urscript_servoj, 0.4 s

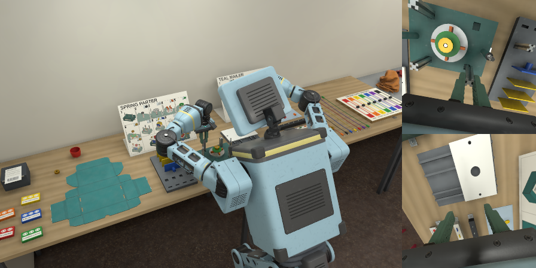R joints 135 31 -89 72 -82 101 -48, 615 -225 979, -1 0 -100, 100 -2 -1, 60. L joints 132 32 -89 95 100 -96 63, 529 144 938, -2 1 -100, 1 100 1, 15. Torso joints 329. Base. Camera -766 738 2002, 74 -33 -58, -42 -91 -1
servoj([2.3589, 0.5485, -1.5613, 1.2521, -1.4239, 1.7563, -0.8332]) # right
rq_move(116) # right
servoj([2.3075, 0.5593, -1.5559, 1.6633, 1.7402, -1.6776, 1.1070]) # left
rq_move(220) # left
set_torso([0.329])
set_base([0.000, 0.000, 0.0000])

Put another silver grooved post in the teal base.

servoj([2.2887, 0.5455, -1.5613, 1.6563, 1.7204, -1.6589, 1.1107]) # left
rq_move(241) # left
set_base([0.000, 0.000, 0.0001])
